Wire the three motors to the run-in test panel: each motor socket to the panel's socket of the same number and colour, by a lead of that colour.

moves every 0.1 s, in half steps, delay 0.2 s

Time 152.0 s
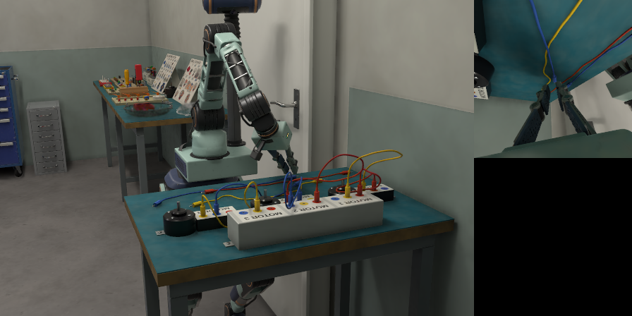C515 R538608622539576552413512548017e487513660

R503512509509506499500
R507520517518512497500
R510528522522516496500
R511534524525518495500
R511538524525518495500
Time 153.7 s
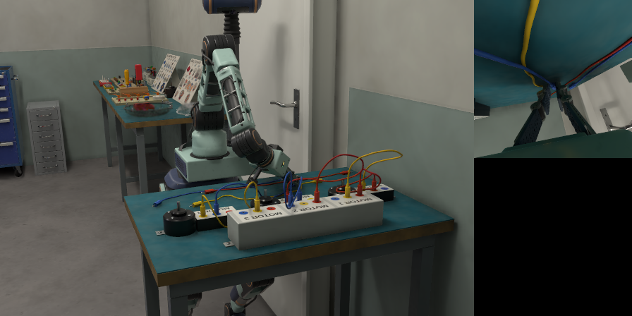C515 R542622630554558561425500566012e486521650

hold
hold
hold
R499486496496498501500
R496470492491496501500
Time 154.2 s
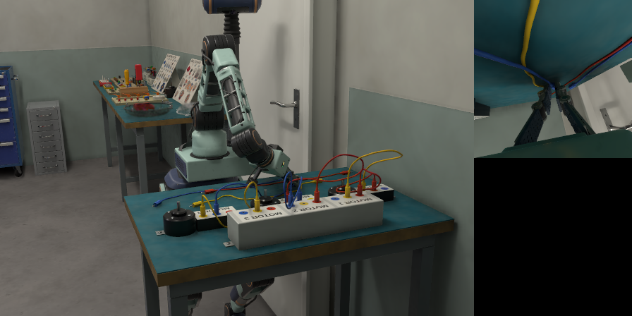C515 R542622630554558561425500566011e486521650

R494448486484494503500
R490432478477490507500
R486422471472488510500
R483420466470486509500
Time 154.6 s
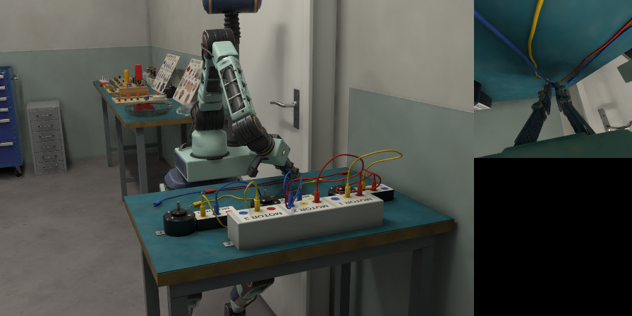C515 R541611627549567556422505562011e486514658

R480424456468486509500
R478432449466486508500
R475440444468486509500
R471448439468488509500
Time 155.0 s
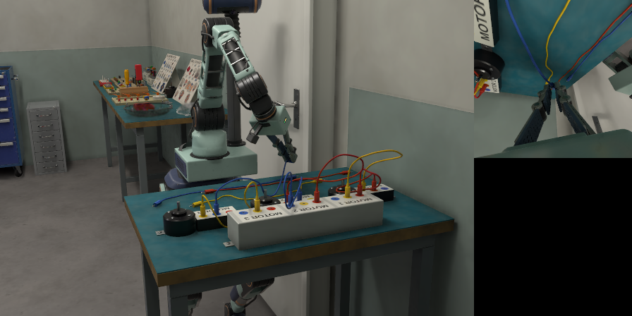C515 R537595618539582542415514551011e485507668

R469460432468488509500
R466468427466486508500
R467478425466486508500
R465484424465486510500
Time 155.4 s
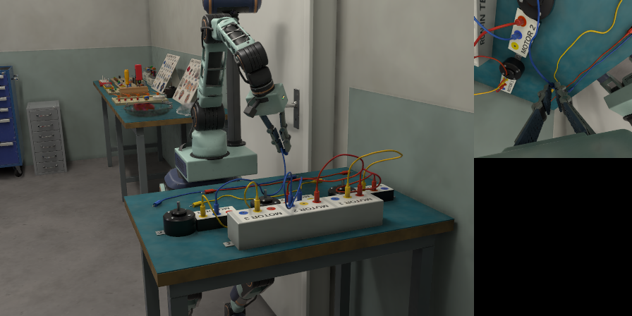C515 R530586603530592524410519538011e485506670

R463490424467488511500
R464492422465488510500
R464496422466488508500
R464496422466486508500
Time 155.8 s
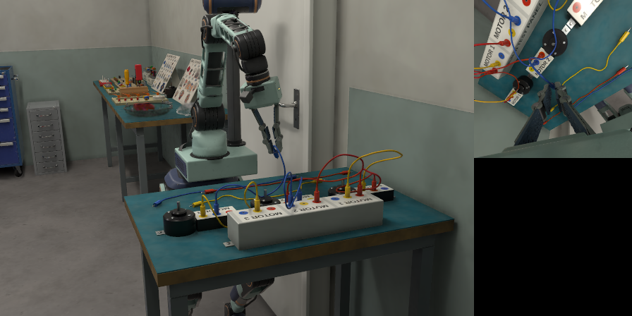C515 R522583586522598503405520524011e485506670

R462498421465486510500
R462498421465486510500
R464502422466488508500
R464506420466488508500
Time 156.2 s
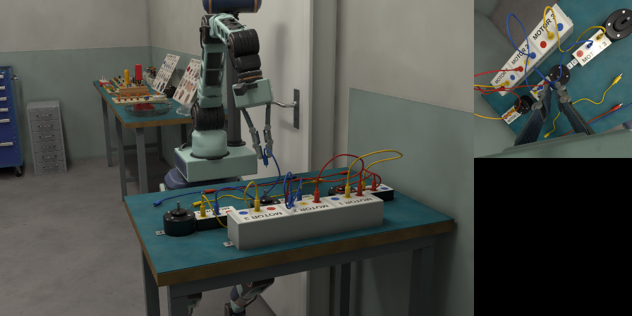C515 R514583569516597480402518509011e484506669

R464510422465486510500
R463516424465486510500
R464528428466488508500
R468540434466488508500
